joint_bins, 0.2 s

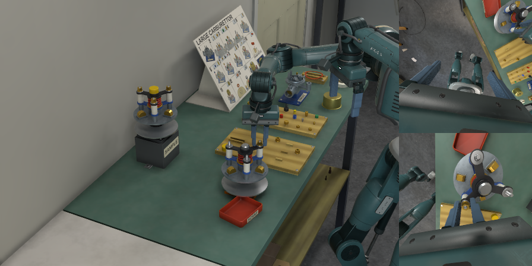R joints 80 30 -74 92 -99 101 170, 492 -125 167, 0 0 -100, 94 -35 0, 23. L joints 133 32 -95 107 130 -97 76, 340 93 393, 0 0 -100, 0 -100 0, 110. Torso joints 432. Base. Camera 1136 1393 1198, -24 -82 -52, -96 30 -2

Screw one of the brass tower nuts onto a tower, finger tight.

128 128 128 128 128 128 125 67 128 128 128 128 128 128 128 255 128 128 128 128
